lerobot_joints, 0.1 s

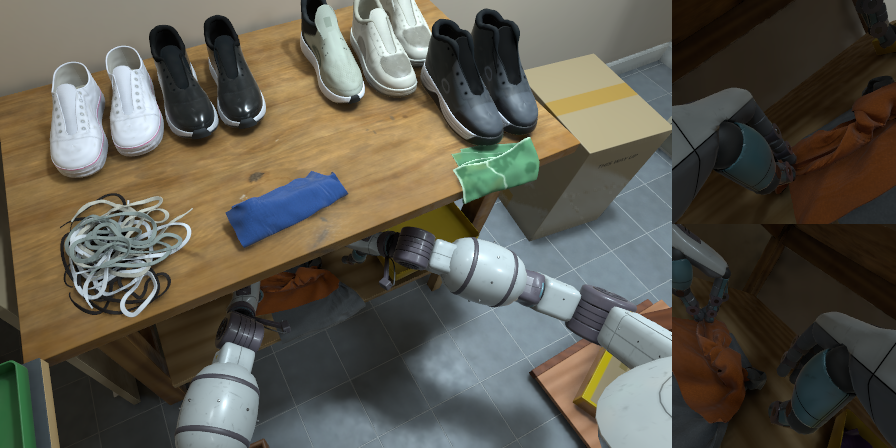R joints 83 24 -51 96 21 -47 25, 892 57 440, 32 19 -93, 79 49 37, 36, tips 21 30 153, 30 86 155, 6 86 154. L joints 80 51 -51 92 27 -26 36, 920 292 392, 39 -11 -92, -88 26 -40, 0, tips 22 -47 154, 31 -64 155, 6 -61 153. Torso joints 90. Base. Camera 342 345 1495, 50 -25 -83, -43 -90 1
{"right_j1.pos": 82.8, "right_j2.pos": 23.6, "right_j3.pos": -50.5, "right_j4.pos": 96.2, "right_j5.pos": 21.2, "right_j6.pos": -47.0, "right_j7.pos": 24.9, "right_grip.pos": 30, "right_thumb_x.pos": 21.4, "right_thumb_y.pos": 29.6, "right_thumb_z.pos": 152.9, "right_index_x.pos": 30.0, "right_index_y.pos": 86.1, "right_index_z.pos": 154.6, "right_middle_x.pos": 6.1, "right_middle_y.pos": 86.0, "right_middle_z.pos": 154.5, "left_j1.pos": 80.0, "left_j2.pos": 51.2, "left_j3.pos": -51.3, "left_j4.pos": 91.9, "left_j5.pos": 26.5, "left_j6.pos": -25.5, "left_j7.pos": 36.5, "left_grip.pos": 0, "left_thumb_x.pos": 21.6, "left_thumb_y.pos": -46.7, "left_thumb_z.pos": 153.5, "left_index_x.pos": 30.5, "left_index_y.pos": -63.9, "left_index_z.pos": 155.3, "left_middle_x.pos": 6.5, "left_middle_y.pos": -60.7, "left_middle_z.pos": 153.2, "t1.pos": 89.9, "forward.pos": 0.0, "left.pos": 0.0, "turn_left.pos": 0.0}

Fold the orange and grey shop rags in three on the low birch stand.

{"right_j1.pos": 82.2, "right_j2.pos": 20.8, "right_j3.pos": -49.6, "right_j4.pos": 95.9, "right_j5.pos": 17.2, "right_j6.pos": -51.4, "right_j7.pos": 28.3, "right_grip.pos": 35, "right_thumb_x.pos": 21.4, "right_thumb_y.pos": 26.6, "right_thumb_z.pos": 152.9, "right_index_x.pos": 30.0, "right_index_y.pos": 89.0, "right_index_z.pos": 154.6, "right_middle_x.pos": 6.1, "right_middle_y.pos": 89.9, "right_middle_z.pos": 154.5, "left_j1.pos": 80.0, "left_j2.pos": 51.2, "left_j3.pos": -51.3, "left_j4.pos": 91.9, "left_j5.pos": 26.5, "left_j6.pos": -25.6, "left_j7.pos": 36.5, "left_grip.pos": 0, "left_thumb_x.pos": 24.6, "left_thumb_y.pos": -74.9, "left_thumb_z.pos": 142.1, "left_index_x.pos": 28.5, "left_index_y.pos": -43.2, "left_index_z.pos": 146.4, "left_middle_x.pos": 6.8, "left_middle_y.pos": -54.2, "left_middle_z.pos": 149.8, "t1.pos": 89.9, "forward.pos": 0.0, "left.pos": 0.0, "turn_left.pos": 0.0}
